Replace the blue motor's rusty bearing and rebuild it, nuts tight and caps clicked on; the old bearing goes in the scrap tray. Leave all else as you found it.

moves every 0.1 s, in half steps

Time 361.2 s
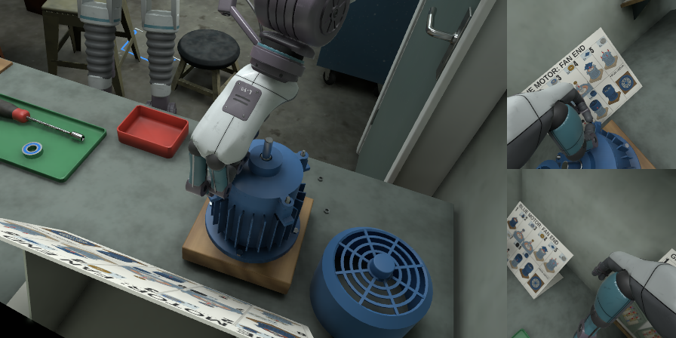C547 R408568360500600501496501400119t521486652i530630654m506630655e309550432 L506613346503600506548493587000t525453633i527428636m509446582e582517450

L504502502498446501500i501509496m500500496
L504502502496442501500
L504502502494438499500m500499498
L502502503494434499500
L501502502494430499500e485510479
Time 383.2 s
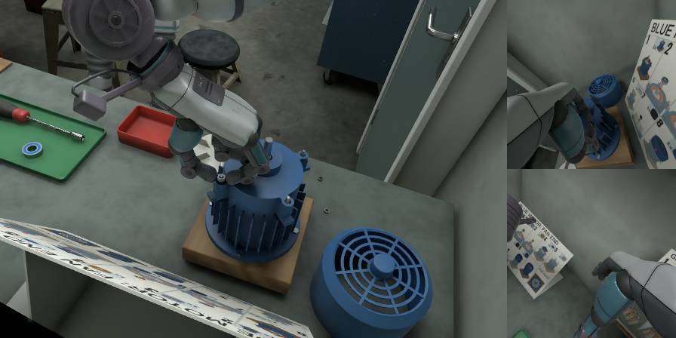C547 R408568360500600501496501400119t521486652i530630654m506630655e309550432 L505613346508600500400508505002t524458633i527425635m509444586e552525421

L503498500501530502500m500501506
L504494502501566504500m500501505e554472540
L506492501500594507500
L507492503504610509500e593470581
L507500503507614510500m500500501e590478588
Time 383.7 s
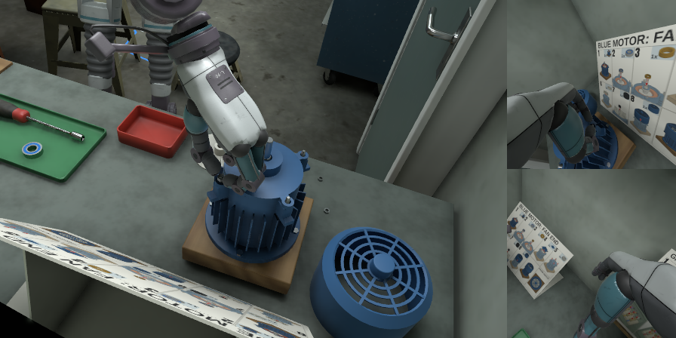C547 R408568360500600501496501400119t521486652i530630654m506630655e309550432 L506612347503600500430502572001t524458633i527426635m509446592e566519433

L504500499506608508500
L503498498506598508500e564490575
L502502499505586506500
L500496497504574505500e530484538
L502498499505570504500e515474521
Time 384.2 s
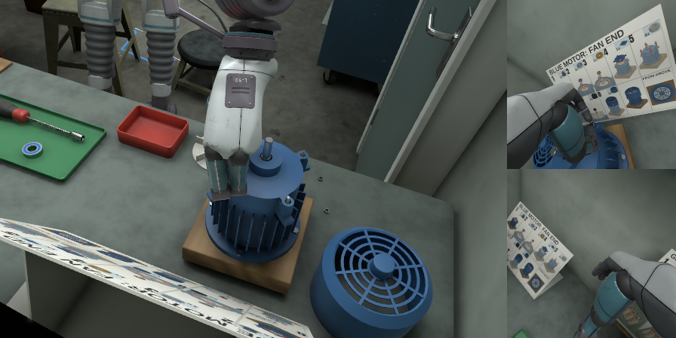C547 R408568360500600501496501400119t521486652i530630654m506630655e309550432 L506612346502600505506495600001t524458633i527426635m509446593e580515448

L502498496505564504500
L502500496504558505500
L500502497502556503500e497490500
L500502497503550500500
L498502497503542500500
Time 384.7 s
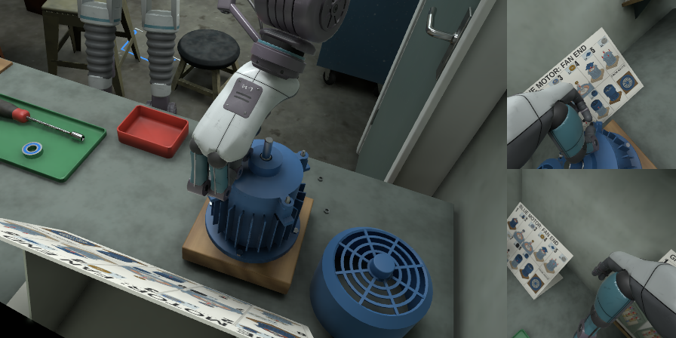C547 R408567360500600500496500400119t521486652i530630654m506630655e309550432 L506612346505600506554492584001t525457633i527426635m509446593e580511449

L500508500503530500500
L503506498501514502500
hold
Lt498502500
Lt497502501
Lt498498501i501503500
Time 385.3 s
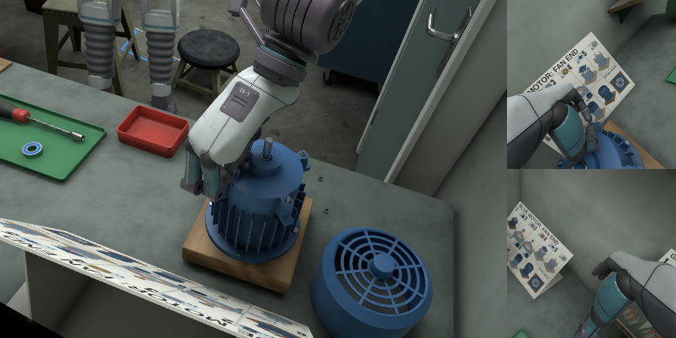C547 R408568360500600501496501400119t521486652i530630654m506630655e309550432 L506613346506600506562492578000t526456632i527426635m509446593e580513448

Lt498496501i501505500
hold
Lt499500500i499500500
L503502500t499499498i500503498m500500499
L503502500t499498498m500500497
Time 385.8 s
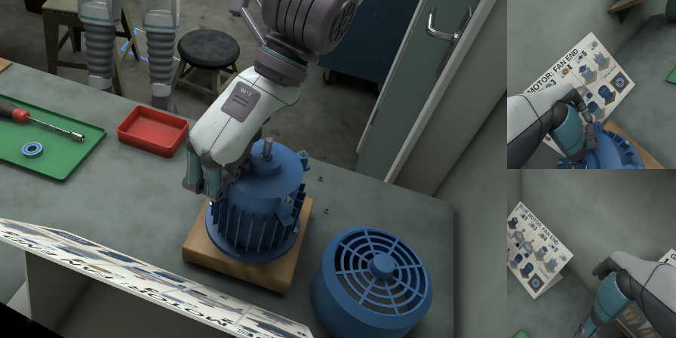C547 R408568360500600501496501400119t521486652i530630654m506630655e309550432 L506613346505600506562492578000t525453633i527428635m509446592e580513448

Li501504498m500500496
Li501505498m500500496
L503500500500496500500t500497499m500500496
L503500500498490501500t500496498i501506497m500500496
L503500500498478501500
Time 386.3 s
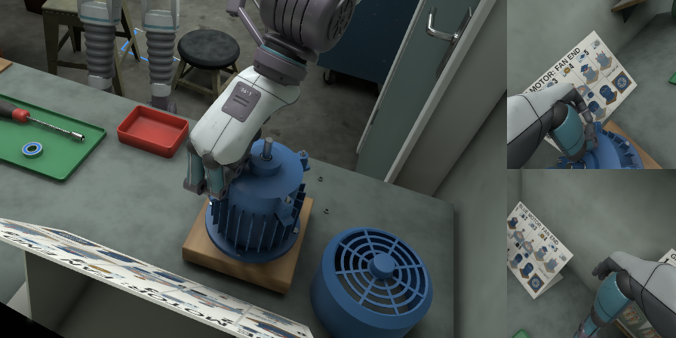C547 R408568360500600501496501400119t521486652i530630654m506630655e309550432 L506613346505600506558492581000t525453633i527428636m509445586e580513448

L504502502498462501500t500495498i501507497m500500496
L504502502498452501500t500494498
L502502503498448501500i501507496m500500497
L501502502496444501500m500499498
L501502502494440499500
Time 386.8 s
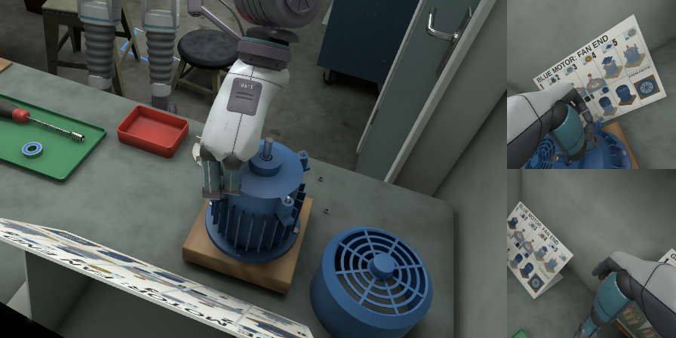C547 R408568360500600501496501400119t521486652i530630654m506630655e309550432 L506613346500600505514495599000t525452632i527429636m509445581e581513449

L500500500494436499500
L500500500493432497500
L500500500492420496500e468508459
L499500498492408496500
L496500498493398493500e432510423
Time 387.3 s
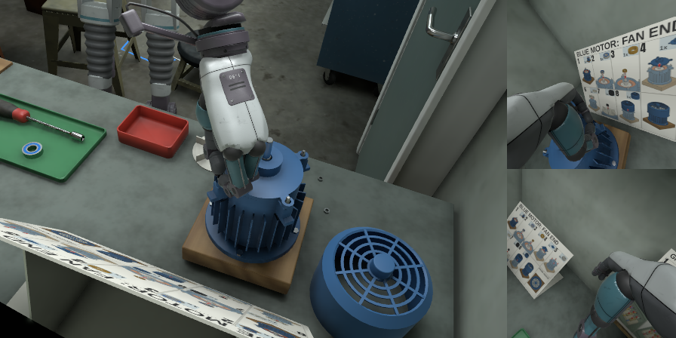C547 R408568360500600501496501400119t521486652i530630654m506630655e309550432 L506613347499600499443500582000t525453633i527429636m509444581e575517442

L495500496494388492500i502508495m500500499e413512410
L496500495497394490500
L495502496500408490500t501491496m500500498e414522429
L495502496501428492500
L495502496503448493500
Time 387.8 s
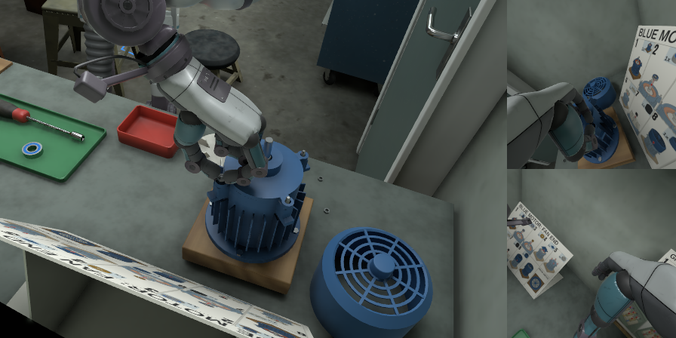C547 R408568360500600501496501400119t521486652i530630654m506630655e309550432 L506613347506600498401507513000t523454634i528430635m509444579e555521424

L498504497502468496500
hold
hold
hold
Lt503494497i501505497
Lt501498499i500502499
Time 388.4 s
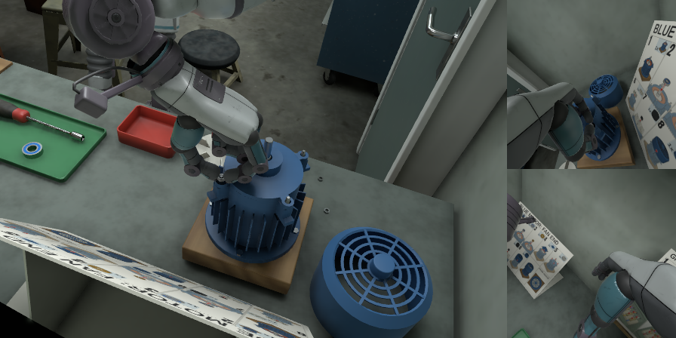C547 R408568360500600501496501400119t521486652i530630654m506630655e309550432 L505613347508600499400508503000t523454633i528429635m509444579e551523421

Lt500501500i500499500
hold
Lt500501500i500498500
Lt500502500
Lt500503500i500498500
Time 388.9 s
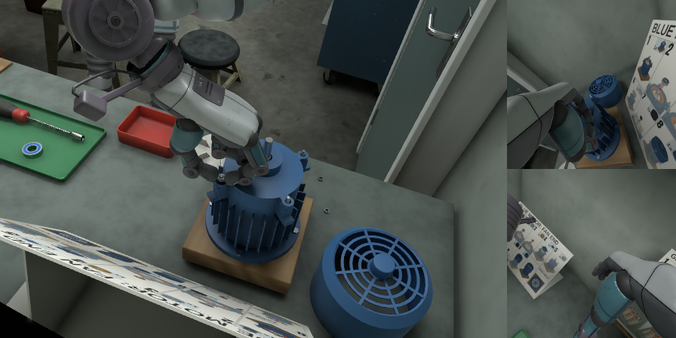C547 R408568360500600501496501400119t521486652i530630654m506630655e309550432 L505613346508600499400508503000t523456633i528428635m509444579e551523421

Lt500503500
Lt501502500m500501504
L500500500501506502500i499499500m500501508
L500498500501522502500t501500500m500502509e514486509
L503494500500556503500m499500508
